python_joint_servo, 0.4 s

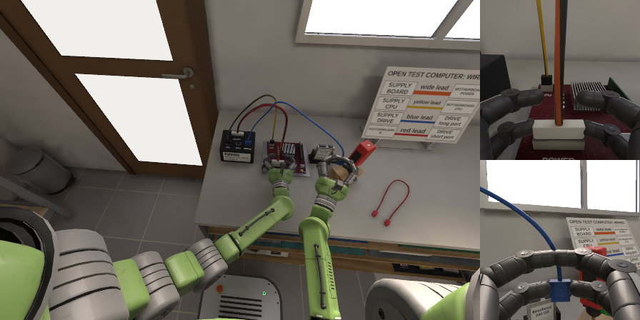R joints 0 -33 19 106 52 31 18, 512 -297 1065, 88 -39 26, -41 -91 -1, 0, tips 19 -9 129, 18 0 130, -18 17 130, -18 -18 130. L joints -47 8 16 58 82 54 -13, 616 -114 910, 99 0 -17, 0 -100 0, 31, tips 18 23 131, 18 -23 131, -18 -32 133, -18 31 132. Torso joints 752. Base. Camera 105 5 1589, 58 5 -81, 9 -100 0
right.servo_j([0.000, -0.581, 0.339, 1.852, 0.912, 0.545, 0.322])
right.gripper.move(0.000)
right.move_thumb(0.019, -0.009, 0.129)
right.move_index(0.018, 0.000, 0.130)
right.move_middle(-0.018, 0.017, 0.130)
right.move_ring(-0.018, -0.018, 0.130)
left.servo_j([-0.824, 0.142, 0.278, 1.011, 1.424, 0.944, -0.222])
left.gripper.move(0.031)
left.move_thumb(0.018, 0.023, 0.131)
left.move_index(0.018, -0.023, 0.131)
left.move_middle(-0.018, -0.032, 0.133)
left.move_ring(-0.018, 0.031, 0.132)
torso.move(0.752)
base.move(0.000, 0.000, 0.000)

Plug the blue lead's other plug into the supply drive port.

right.servo_j([0.001, -0.579, 0.339, 1.850, 0.913, 0.544, 0.323])
right.move_thumb(0.019, 0.008, 0.117)
right.move_index(0.018, -0.026, 0.106)
right.move_middle(-0.018, -0.011, 0.110)
right.move_ring(-0.018, 0.011, 0.109)
left.servo_j([-0.826, 0.161, 0.250, 0.989, 1.381, 0.944, -0.172])
left.move_thumb(0.018, 0.024, 0.130)
left.move_middle(-0.018, 0.003, 0.113)
left.move_ring(-0.018, -0.003, 0.113)
